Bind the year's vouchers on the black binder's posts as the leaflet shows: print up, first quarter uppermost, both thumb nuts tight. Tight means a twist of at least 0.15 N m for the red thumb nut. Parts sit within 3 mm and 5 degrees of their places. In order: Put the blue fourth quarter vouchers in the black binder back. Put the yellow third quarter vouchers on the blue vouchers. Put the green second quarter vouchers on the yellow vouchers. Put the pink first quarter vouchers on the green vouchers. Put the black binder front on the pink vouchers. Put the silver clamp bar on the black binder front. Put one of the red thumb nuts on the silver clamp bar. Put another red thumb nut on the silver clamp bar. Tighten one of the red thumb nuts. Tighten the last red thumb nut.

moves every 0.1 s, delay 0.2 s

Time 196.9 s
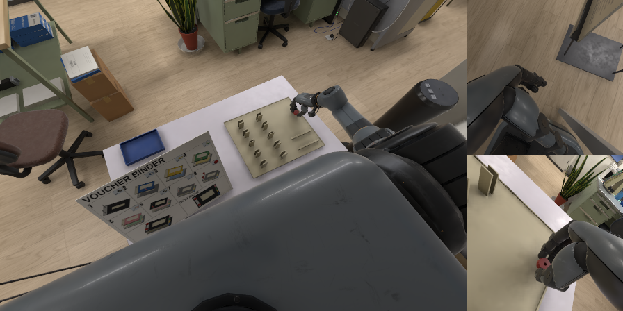C566 R579687391500600499445501584015t517531623i525564625m506563624r486543556e589600295 L442731170480571567525437574096t517513622i529394623m506393625r482393621e457596158 E475566

R474473455500483501500t502520493m500491496
R472476452500481501500
R471480451499480501500t502519493i499488496m500492496
R471482450499480501500
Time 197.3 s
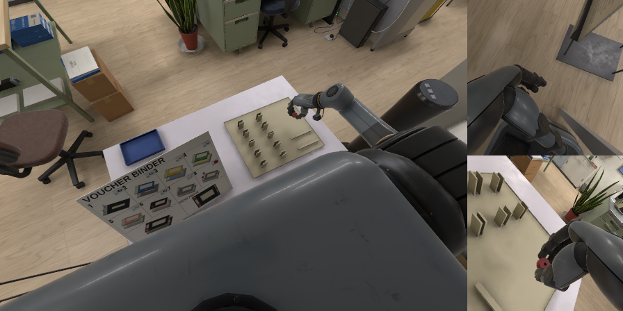C566 R571675376501600500430500571015t517532623i525564625m506563624r486543556e602595281 L442731170480571567525437574096t517513622i529394623m506393625r482393621e457596158 E475566

R471484449499479501500
R471486448499479501500e510490478
R471487448499479500500e508491480
R470490448500479500500e508490484
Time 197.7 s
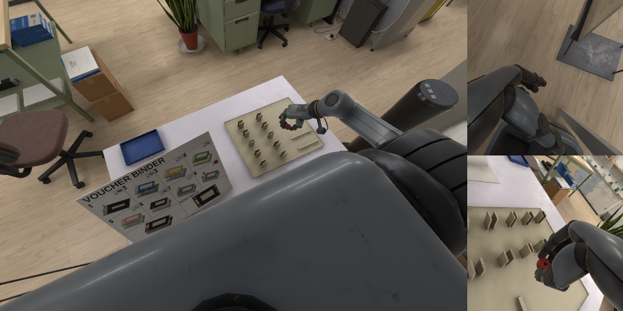C566 R558666354501600500411500546015t517531623i525564625m506563623r486543556e610589270 L442731170480571567525437574096t517513622i529394623m506393625r482393621e457596158 E475566

R470492448500479501500e507489488
R470494448499479501500e505491491
R470495448499479501500e503494494
R469497447499479500500e502496497
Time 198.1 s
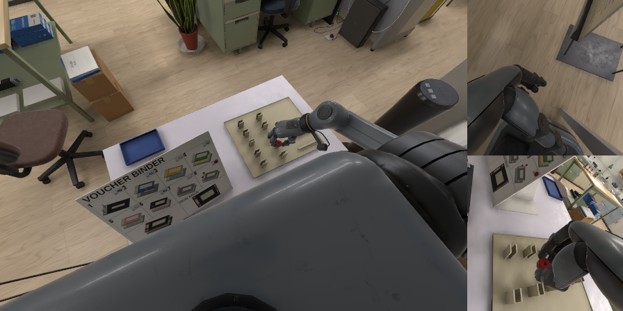C566 R545662331501600501401501517015t517531623i525564625m506563623r486543556e613584262 L442731170480571567525437574096t517513622i529394623m506393625r482393621e457596158 E475566

R469499447500479500500
R470501448500479501500
R470503448499479501500
R470505448499479500500
